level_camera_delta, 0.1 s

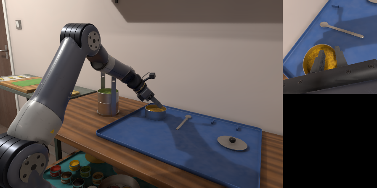R 103 313 923, 73 67 14, 19 0 -98, 27. Base. Camera 401, 1 28 96, 100 -5 0

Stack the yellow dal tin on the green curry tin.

R482500487500506500500 B500500500
